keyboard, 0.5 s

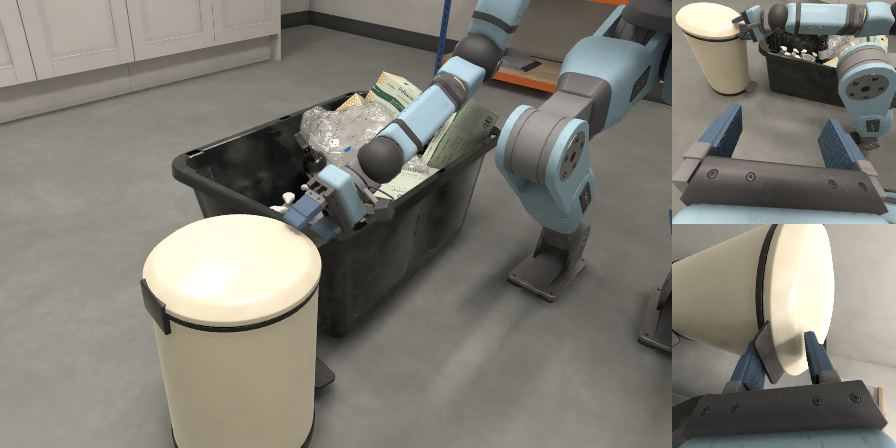R -29 441 683, -69 47 -55, -37 -88 -29, 48. L 454 299 564, -74 40 54, 58 -3 81, 94. Camera 805, 3 53 85, 100 -5 0

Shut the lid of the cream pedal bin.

R> f6
